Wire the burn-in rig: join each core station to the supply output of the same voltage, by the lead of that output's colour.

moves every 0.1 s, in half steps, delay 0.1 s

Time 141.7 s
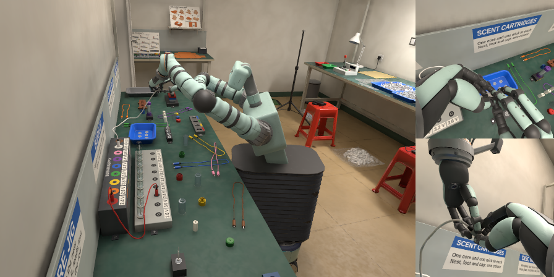C526 R442606596411538477456416532006t513529604i520548605m505548605e496612673 L440606592518572566591462516006t513471604i521453606m506453605e499590512

Rt500499500i500501500m500501500
Rm500502500
Rt500499500i500502500m500502500
Rt500498500i500503500m500503500
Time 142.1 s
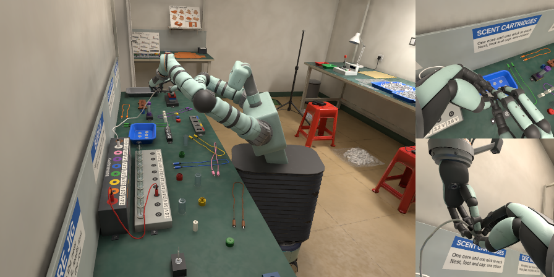C526 R442606596411538477456416532010t513527604i520550605m505550605e496612673 L440606592518572566591462516006t513471604i521453606m506453605e499590512

Rt500495500i500507500m500505500
Rt500494500m500505500
Rt500496500i500504500
Rt500499500i500501500
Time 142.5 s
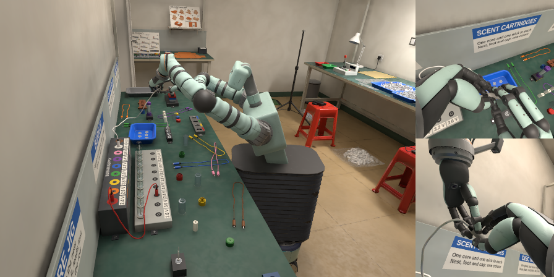C526 R442607596411538477456416532020t513522604i520556605m505555605e496612673 L440606592518572566591462516006t513472604i521453606m506453605e499590512

hold
R510494501
R516492502
R526486505 L504498497498500502500
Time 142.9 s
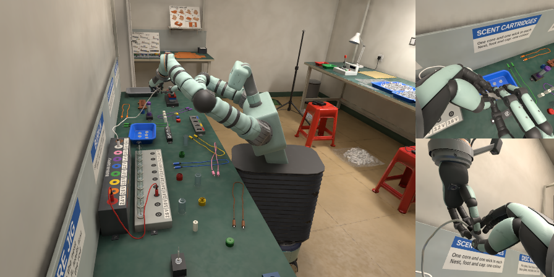C526 R444606596411538477456416532021t513522604i520556605m505556605e496612673 L440606592518572566591462516006t513472604i521453606m506453605e499590512

R535484511 L504502488496502503500
R539484513500500498500e506494513 L506510467489510507500
R538490515503500494500e510488515 L508522440480516512500e509510465
R532500518506498487500 L509534414472522517500e515514449
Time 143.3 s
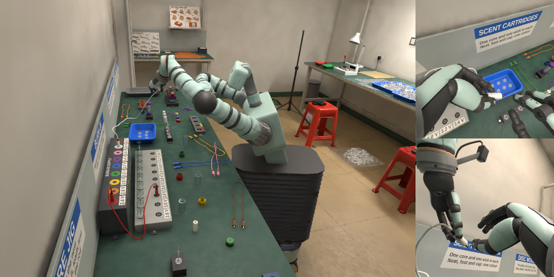C526 R451604599411540477454417531021t513522604i520556605m505556605e497610676 L441609585518579559594469513006t513472604i521453606m506453605e501591506

R525510521509496477500 L513538399465526520500t502492498i498505498m499503499e520520440
R521518527512494471500 L514542393463528520500
R516522530512494469500 L512542393463528520500t503490497i498506498
R516522532512494469500 L511544395461528521500t503489496i498507497m500504498
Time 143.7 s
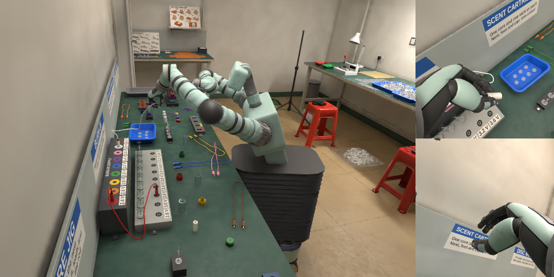C526 R455608605422559478437425522021t513522604i520556605m505556605e502607684 L443620560514594532599485499006t513471604i521453606m505453605e507596491

R518524533512494469500 L514544393461530521500i498508497m500505498
R518524531512494469500 L514544393463530520500
R516524530512494469500 L514544393463528520500
R514524530512494469500 L513546395463528520500t502491497i498507497m500503498
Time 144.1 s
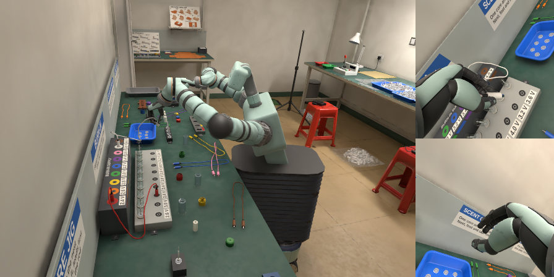C526 R459615612439577480421440513021t513522604i520556605m505556605e507606691 L445631535502600502598499479005t514471604i521453606m505454605e518604477

R514524532512494467500 L513546395463528521500t501493498i498506498m500502499
R516524532512494467500 L516546393463528521500
R516524530512494469500 L515546397463526520500t500493498i499506498m499504498
R516524530512494469500 L513552413470522516500t500492498
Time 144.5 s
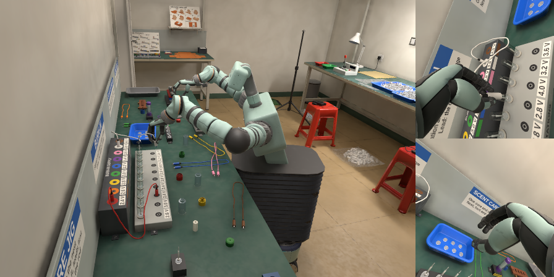C526 R463622618460591486408460504021t513522604i520556605m505556605e512606697 L448642511484596476591505458006t513471604i520453606m505453605e533611466

R514526530512494469500 L508560435476518513500
R514526530512494469500 L505568462485510506500
R514526530512494469500 L504572486494504501500
R514524530512494471500 L502564496
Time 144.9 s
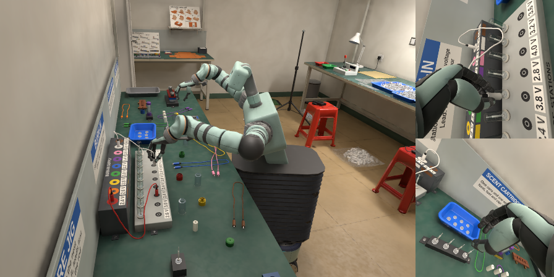C526 R467629625483598493402483496021t513522604i520556605m505556605e515607700 L448657501475591467586505450005t512471604i521453606m505453605e541613463

R515522528511494473500 L502550500
R512516520509496479500 L504532502
R506508513506498487500 L504516502
R505502509
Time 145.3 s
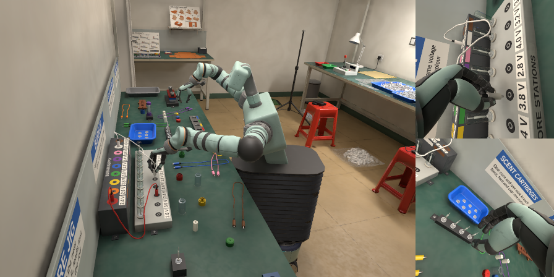C526 R469633630499600500400499492021t513522604i520556605m505556605e516607701 L449666501476591467586505450005t512471604i521453606m505454605e540614463

hold
R502498500500500500500
hold
hold
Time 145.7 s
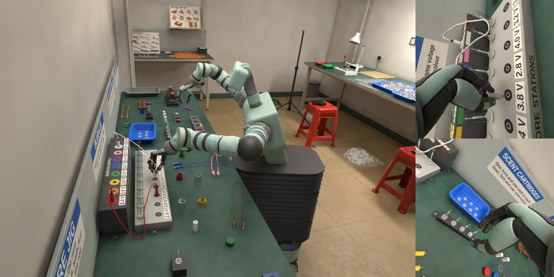C526 R469633630500600500400500492021t513522604i520556605m505556605e516607701 L449666501476591467586505450005t512471604i521453606m505454605e540614463

hold
hold
L500496502
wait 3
L504500502501500504500
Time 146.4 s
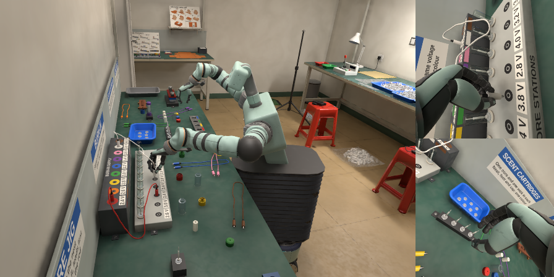C526 R469633630500600500400500492021t513522604i520556605m505556605e516607701 L448666501476591467586505450005t512471604i521453606m505454605e540614463

L506506503501500506500
L506508503501500506500
L506510503501500504500
L504508502
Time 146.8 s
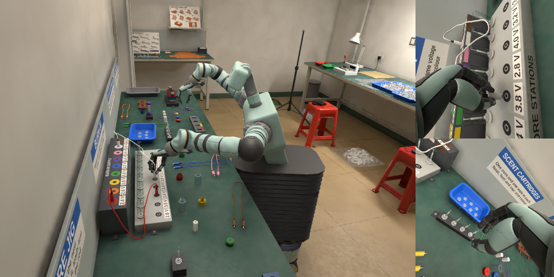C526 R469633630500600500400500492021t513522604i520556605m505556605e516607701 L449668501472590468586509450005t512471604i521453606m505454605e541615462

L502504500
hold
hold
L500500498505500495500t502491498i498507498
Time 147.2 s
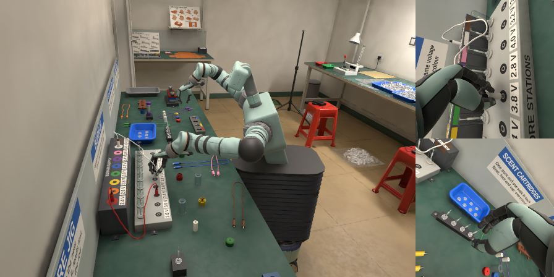C526 R469633630500600500400500492021t513522604i520556605m505556605e516607701 L449669501472591468586509450005t512471604i521453606m505454605e541615462

L496502498507500489500t502491497m500505498
L496502503494500487500t502490497
L499502508481500492500t502488496i498508497m500506498
L505502507482500512500t502487496i498509497
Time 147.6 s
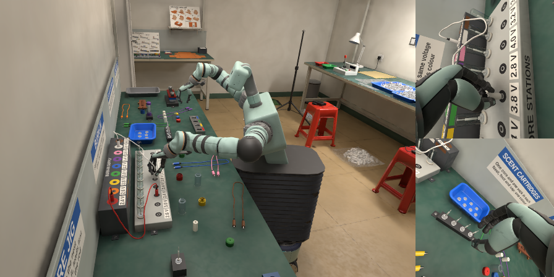C526 R469633630500600500400500492021t513522604i520556605m505556605e516607701 L448670502478592467586502450005t512471604i520454606m505454605e537615463

L512502502490500529500t502485495i498509496m500507497
L513502494509502525500
L507502489525502509500
L497502490522500487500t503486495
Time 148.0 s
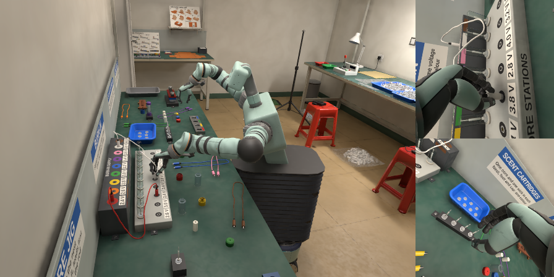C526 R469633630500600500400500492021t513522604i520556605m505556605e516607701 L449670501465588467585515450004t511471604i521454606m505454605e543615462

L489502495510500471500
L491504505491502475500
L497504510477502489500e462498511
R502496500 L503504504485500506500
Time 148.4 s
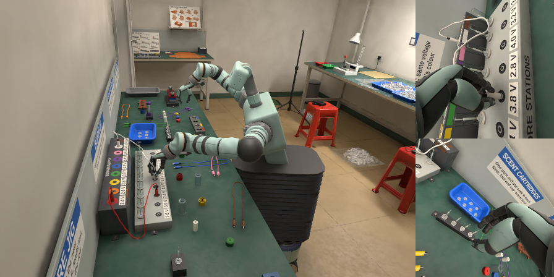C526 R469633630500600500400500492021t513522604i520556605m505556605e516607701 L448671501479593469586503450003t511470604i521454605m505454605e537615463

L508502497502500516500
L509500495507500511500
hold
hold
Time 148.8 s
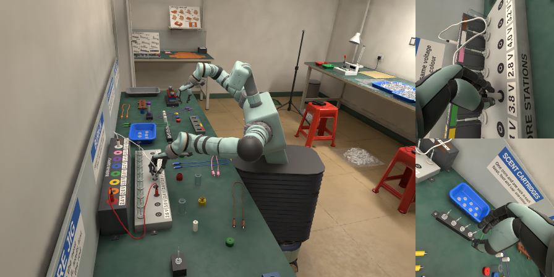C526 R469633630500600500400500492021t513522604i520556605m505556605e516607701 L449671501472590468586508450004t511470604i521454605m505454605e540615463

L500502498505500495500t503485495i497509497
L499504496507500491500
L498504500495500489500i497510497
L499504504483500492500m499508496
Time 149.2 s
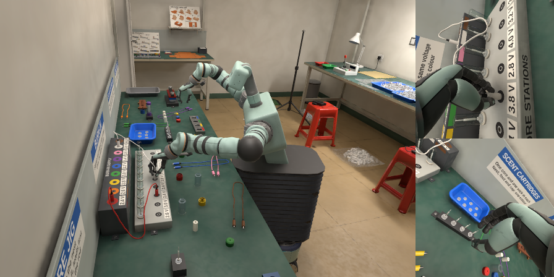C526 R469633630500600500400500492021t513522604i520556605m505556605e516607701 L449671501476592470586506450004t511470604i521454606m505454605e538615463

L504506502483500510500
L510506499490500529500
L511504493509500525500
L505504491525502509500
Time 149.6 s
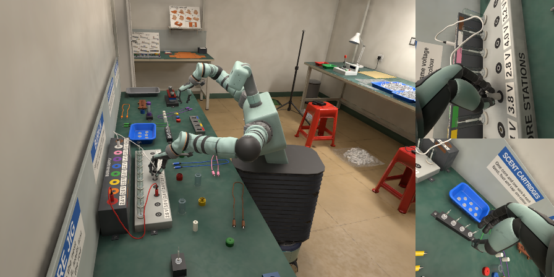C526 R469633630500600500400500492021t513522604i520556605m505556605e516607701 L449671502467587462586511449003t511470604i521454606m504454605e541615462

L497502490522500487500
L493502493510500471500
L492504501489500474500
L497506506475500489500
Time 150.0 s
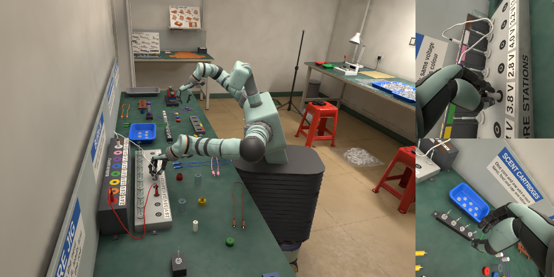C526 R469633630500600500400500492021t513522604i520556605m505556605e516607701 L448671501477593473586507450003t511470604i521454606m504455605e538615463

L505506505476500513500
L510506501488500529500
L511506495509502525500t504484494i497510496
L507504491523502511500
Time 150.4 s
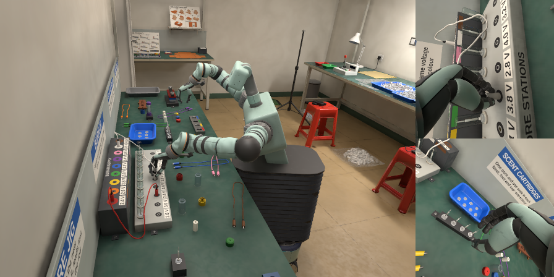C526 R469633630500600500400500492021t513522604i520556605m505556605e516607701 L449672502467587462586510450003t510470604i521454606m504454605e541615462

L501504494513500494500
L496504498498500484500
L498502502494500487500
L500498500
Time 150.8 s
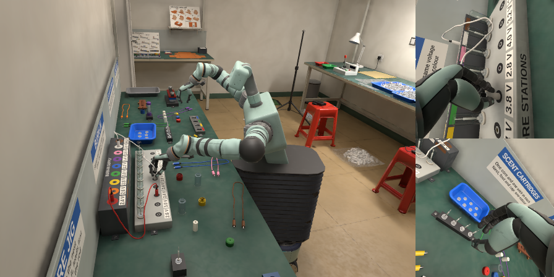C526 R469633630500600500400500492021t513522604i520556605m505556605e516607701 L449672501471590468586510450003t510469603i521454606m504454605e540615463

L502494500
L502492500
L502492500t503487496i497510496m501507496
Lt503490497i498509497m501506497
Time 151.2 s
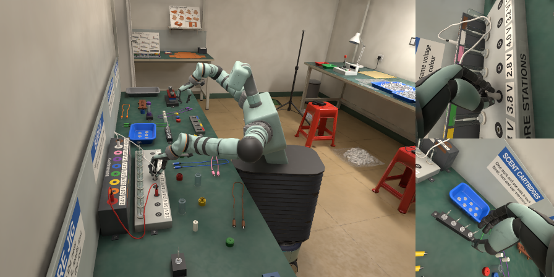C526 R469633630500600500400500492021t513522604i520556605m505556605e516607701 L449671501472590467586508450003t511469604i521453606m504454605e540615463

hold
hold
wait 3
L504494502
hold
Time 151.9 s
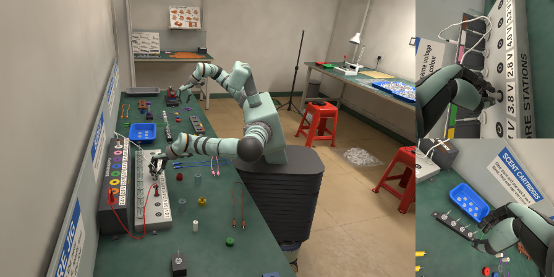C526 R469633630500600500400500492021t513522604i520556605m505556605e516607701 L449671501472590467586509450004t512470604i522454606m506454606e540615463

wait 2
Lt502494498i497504498m499502498
Lt501503500i498495499m500494499
Lt501509501i500488500m500488500
Lt501510500i501489499m500488500
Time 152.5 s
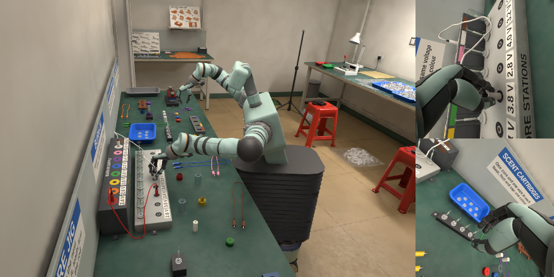C526 R469633630500600500400500492021t513522604i520556605m505556605e516607701 L449671501472590467586509450009t512472604i521451606m505451605e540615463

Lt500507500i499492499
Lt500503500i499497499m500497500
Li499499500
hold
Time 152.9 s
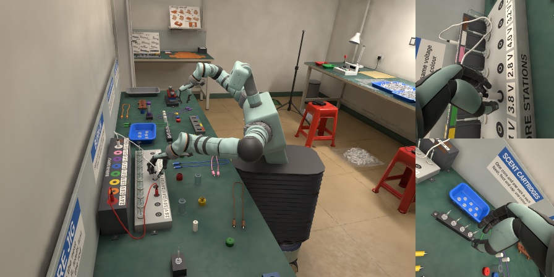C526 R469633630500600500400500492021t513522604i520556605m505556605e516607701 L449671501472590467586509450027t513480605i520441605m505441605e540615463

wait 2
L504492502
L503486504
L507474507
L515458512
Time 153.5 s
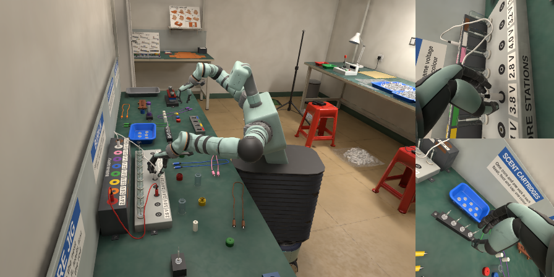C526 R469633630500600500400500492021t513522604i520556605m505556605e516607701 L449668502472590467586509450027t513480605i520441605m505441605e541614463

L522440517
L532422520
L542408521
L548398522
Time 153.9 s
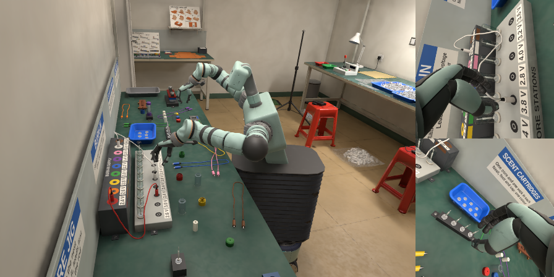C526 R469633630500600500400500492021t513522604i520556605m505556605e516607701 L456652506472590467586509450027t513480605i520441605m505441605e546612462

L550398520
L548404520
L536426517
L523452511
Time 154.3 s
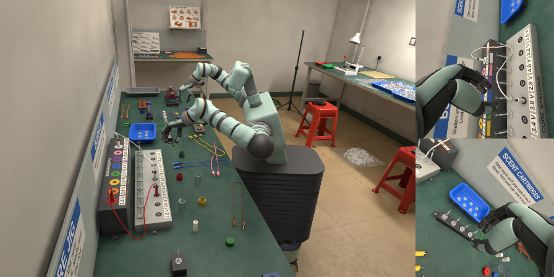C526 R469633630500600500400500492021t513522604i520556605m505556605e516607701 L465633510472590467586509450027t513480605i520441605m505441605e549611462

L511474505
hold
hold
hold
hold
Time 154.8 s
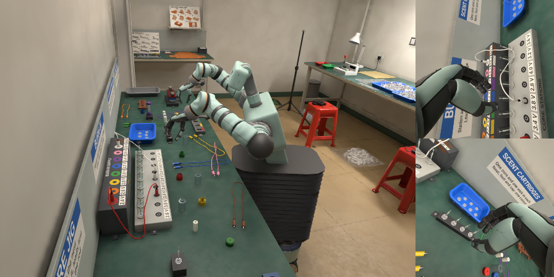C526 R469633630500600500400500492021t513522604i520556605m505556605e516607701 L466630511472590467586509450027t513480605i520441605m505441605e549611462

hold
hold
L502498500
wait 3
B500498500
B501494501
B503488502
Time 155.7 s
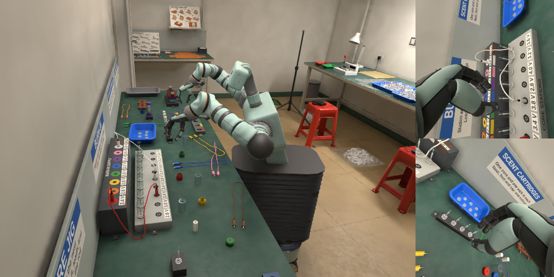C526 R469633630500600500400500492021t513522604i520556605m505556605e516607702 L467631511472590467586509450027t513480605i520441605m505441605e549611463

B504481502
B506474503
B507468504
B508462505
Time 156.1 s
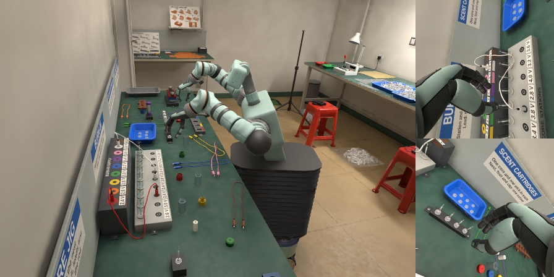C526 R467633641500600500400500491021t513522604i520556605m505556605e513607713 L465630521472590467587509451027t513480605i520441605m505441605e548611474

B509456506
B511452506
L501496504 B512447507
B512443508
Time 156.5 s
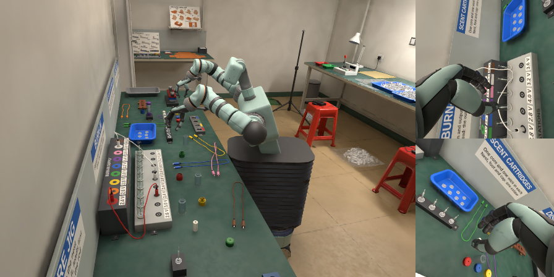C526 R462633659500600500401500489021t513522604i520556605m505556605e507607732 L463630540473590466588509453027t513480605i520441605m505441605e547611494

B513439508
B514436508
B514434508
B514433509
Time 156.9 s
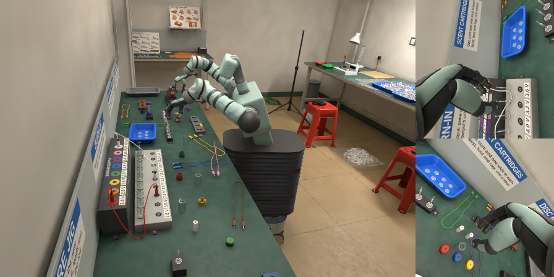C526 R456633684500600500401500487021t513522604i520556605m505556605e499607758 L460630565474590466589509455027t513480605i520441605m505441605e545611521

B515431509
B516430509
B515431509
B515431509
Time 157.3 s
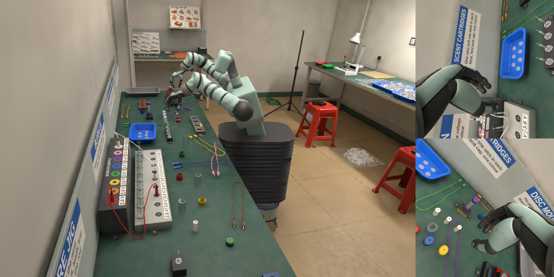C526 R448633711500600500401500484021t513522604i520556605m505556605e489607786 L456630592475590465590508457027t513480605i520441605m505441605e542611551

B515433509
B514435508
B513438508
B513441508
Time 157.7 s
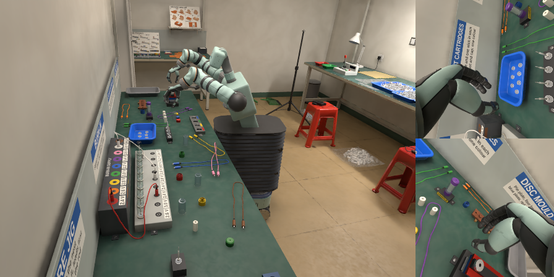C526 R440633737500600500402500481021t513522604i520556605m505556605e479607813 L451630618476590464591508460027t513480605i520441605m505441605e538611579

B512444507
B511448506
B510453506
B509459506
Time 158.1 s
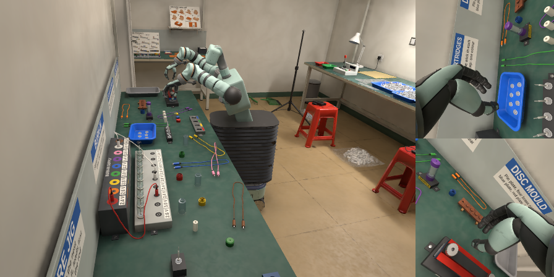C526 R433633757500600500402500479021t513522604i520556605m505556605e471607834 L446630639477590464592508462027t513480605i520441605m505441605e534611601

B508465505
B506471504
B505476503
B504482502
